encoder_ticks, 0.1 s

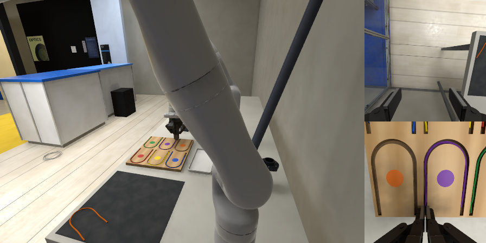R joints -4 31 -9 132 14 18 71, 364 -316 40, 0 0 -100, 100 -4 0, 2. L joints -24 27 18 88 -9 67 -137, 446 606 228, 0 0 -100, 0 -100 0, 85. Camera 97 656 524, 21 -91 -36, -98 -21 -4
1999,2399,1949,3553,2212,2250,2852,2,1776,2351,2252,3049,1950,2808,494,85

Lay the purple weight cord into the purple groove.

2000,2399,1949,3553,2212,2250,2852,12,1776,2351,2252,3048,1950,2808,494,85
